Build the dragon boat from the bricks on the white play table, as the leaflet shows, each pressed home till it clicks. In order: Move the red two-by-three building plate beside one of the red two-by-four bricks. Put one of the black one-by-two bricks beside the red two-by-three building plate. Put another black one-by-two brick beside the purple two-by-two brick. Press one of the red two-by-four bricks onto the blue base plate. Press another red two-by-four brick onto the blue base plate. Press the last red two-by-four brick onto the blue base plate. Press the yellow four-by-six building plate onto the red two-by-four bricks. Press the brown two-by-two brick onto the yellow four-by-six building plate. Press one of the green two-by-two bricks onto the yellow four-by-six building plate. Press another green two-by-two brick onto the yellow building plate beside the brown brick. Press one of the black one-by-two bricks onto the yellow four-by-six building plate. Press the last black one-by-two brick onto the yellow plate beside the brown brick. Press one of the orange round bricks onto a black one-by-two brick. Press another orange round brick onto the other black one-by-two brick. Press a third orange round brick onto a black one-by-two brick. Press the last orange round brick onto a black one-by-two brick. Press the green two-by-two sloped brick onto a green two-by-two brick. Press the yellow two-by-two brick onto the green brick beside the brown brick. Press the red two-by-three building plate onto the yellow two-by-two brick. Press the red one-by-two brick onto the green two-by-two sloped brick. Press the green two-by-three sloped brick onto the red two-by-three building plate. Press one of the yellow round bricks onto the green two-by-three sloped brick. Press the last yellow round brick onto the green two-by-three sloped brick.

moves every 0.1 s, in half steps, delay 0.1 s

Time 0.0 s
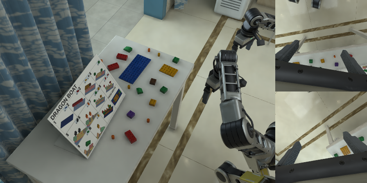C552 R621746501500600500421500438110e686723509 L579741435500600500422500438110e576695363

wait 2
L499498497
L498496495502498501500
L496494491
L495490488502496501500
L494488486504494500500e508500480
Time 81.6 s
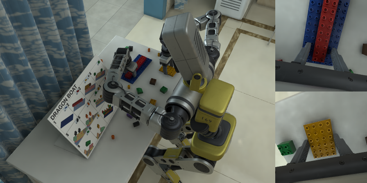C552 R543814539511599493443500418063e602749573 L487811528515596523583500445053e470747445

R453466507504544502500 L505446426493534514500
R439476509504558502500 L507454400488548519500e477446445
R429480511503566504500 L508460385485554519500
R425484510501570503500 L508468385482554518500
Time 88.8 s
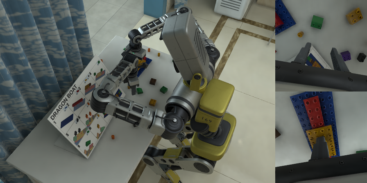C552 R495808542501600500415500553000e560743571 L490801489501600500533500406053e462734424

R500480500e503486499
Re503490499
hold
hold
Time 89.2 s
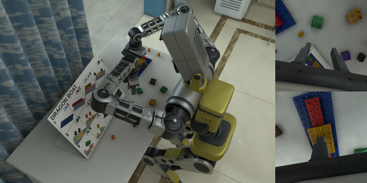C552 R495806543500600500415500553000e561741571 L490800489500600500533500406053e462734424

R520500506499486497540 L511502510501508498500
R542500510496470495540 L523504521499514497500
R560498515494456495540 L533504528499520497500
R570498516494448495526 L536504530500524496500
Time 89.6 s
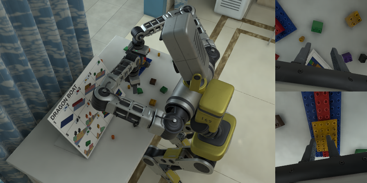C552 R501806544502600498408503540039e565741572 L493801492502600499527499404053e463735426

R580498519492442494500 L542506536498526495500
R587498523490436493500 L547508540498528495500e521510551
R592498523488434492500 L551508545501532494500e526506554
R593500521488432494500 L551508545502532492500
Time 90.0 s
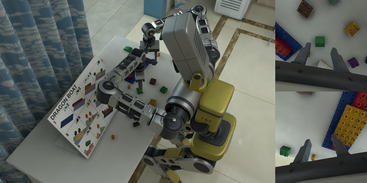C552 R522805549509599494401509489053e585744575 L504802501506600498503498400053e468737439

R592500523485432494500 L550510542499532493500
R592500523485434494500 L549508541501530494500
R588502521484436496500 L544510536501526494500
R582502520484440496500 L537510533503524495500
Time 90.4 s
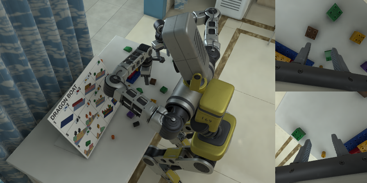C552 R542805554516598489419507442053e604748573 L515804510510599496480498402053e474741450

R571504519486448497500 L533510528503520495500
R560506515488456498500 L526512523502516496500
R544514511489468499500 L517516515501510498500
R528518508494480499500 L508520506501506498500
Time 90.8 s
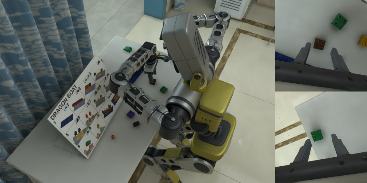C552 R555807557521597485443500418053e615751569 L520807515513599496468500405053e478744455

R514514503498490499500
L500504500
R500500500
hold
L500504500
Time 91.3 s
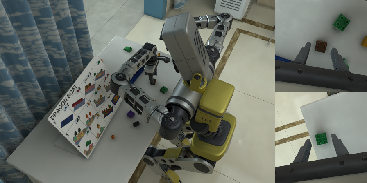C552 R557808558523596486446500416053e616751568 L521809516513599496467500406053e478746455

L497518501
L497534501
L500536500
L500528500
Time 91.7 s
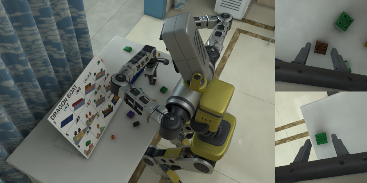C552 R557808558523596486446500416053e616751568 L520814516513599496467500406053e479749456

L500518500
L500510500
hold
hold
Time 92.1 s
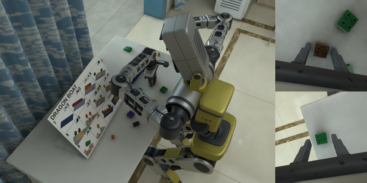C552 R556808558522596486446500416053e616751568 L520817516513599496467500406053e479750456

hold
L500500500500500500460
L500500500500500500460
L500500500500500500460
L500500500500500500490
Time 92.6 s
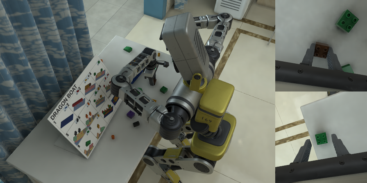C552 R556808558523596486446500416053e616751568 L520817516513599496467500406031e479750456

L495488502499494502490
L487466507499486502490e499472497
L475456514499472502500
L462464521499454502500
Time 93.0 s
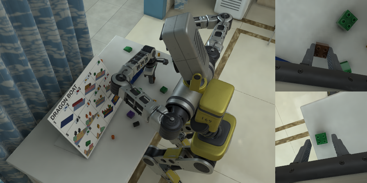C552 R557808558523596486446500416053e616751568 L518812517512599497474500403031e479748456

L451474524501440503500
L444478530501430503500
L441482530501428503500
L441486530501428503500e499486497
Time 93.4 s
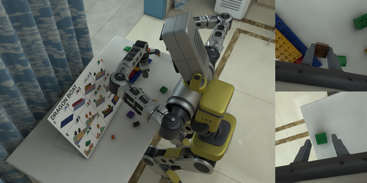C552 R556808558522596486446500416053e616751568 L506806523511599503528499404031e477743454

L442490529502430501500e499488497
L447494529503434499500e502492501
L453500525503442499500
L459502522503450499500
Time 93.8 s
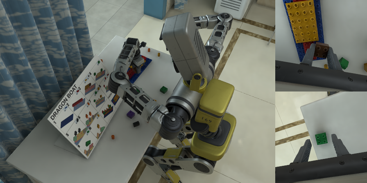C552 R557808558523596486446500416053e616751568 L495805529509599508567500425031e477742454

L467510516501460498500
L477522513501472498500
L487522507503484499500
L495512502502494501500
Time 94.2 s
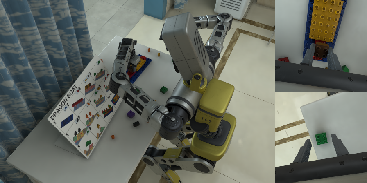C552 R557808558522596486446500416053e616751568 L489808532507599512585500447031e478744454

hold
hold
hold
L503500504
L503502506501500498500
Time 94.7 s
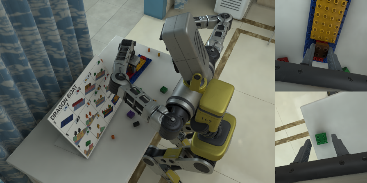C552 R556808558522596486446500416053e616751568 L489809532507599512585500447031e478744454

L503506506
L501506503
L499504502
L499504502
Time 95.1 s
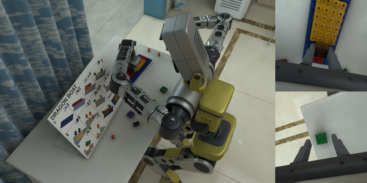C552 R557808558523596486446500416053e616751568 L489809533508599512585500447031e478745455

L500502500
R500504500 L501502498
R502518501498500499500
R502534501 L503504499
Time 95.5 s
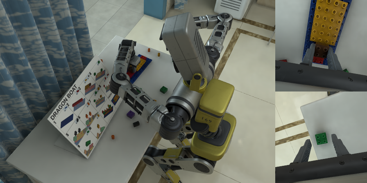C552 R557809558522596486446500416053e616751568 L489810533508599512585500447031e478746455

R500536500 L502510501
R500528500 L502518501
R500516500 L502522501
R499510502 L502518501
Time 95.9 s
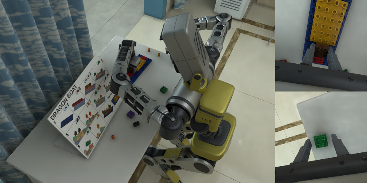C552 R557815558523596485446500416053e615752569 L489811533507599512585500447031e478746455

L500510500
L500502500
hold
L500500500
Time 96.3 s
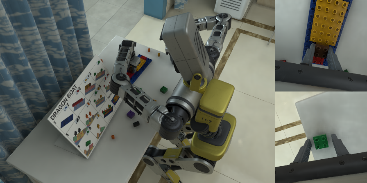C552 R557817558523596485446500416053e615752569 L489811533507599512585500447031e478746455

hold
hold
R500500500500500500460 L500500500498500499522
R500500500500500500460
R500500500500500500461
